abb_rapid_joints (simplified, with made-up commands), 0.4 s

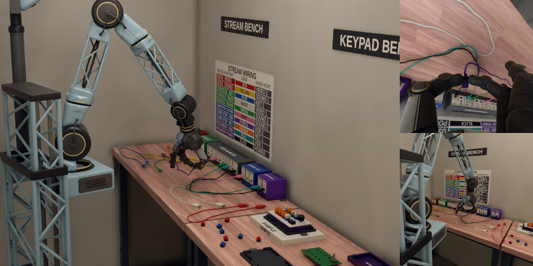R joints 22 12 -4 136 39 26 -164, 529 -141 104, 29 16 -94, -26 96 8, 8, tips 0 -18 159, 30 94 176, 0 13 161, -30 94 176. Torso joints 469. Base. Camera -899 -2158 818, 57 79 -23, 81 -58 1
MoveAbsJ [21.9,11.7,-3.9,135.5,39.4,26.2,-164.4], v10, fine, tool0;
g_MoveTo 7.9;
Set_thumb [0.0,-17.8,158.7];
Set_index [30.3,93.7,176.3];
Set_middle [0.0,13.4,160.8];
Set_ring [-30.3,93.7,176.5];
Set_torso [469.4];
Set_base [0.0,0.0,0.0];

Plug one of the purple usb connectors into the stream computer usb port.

MoveAbsJ [17.4,20.1,-9.4,126.6,40.9,22.6,-149.6], v300, fine, tool0;
g_MoveTo 0.0;
Set_thumb [0.0,-5.3,150.7];
Set_index [30.3,94.7,176.1];
Set_middle [0.0,-6.1,148.8];
Set_ring [-30.3,94.7,176.4];
Set_base [0.1,0.0,0.0];
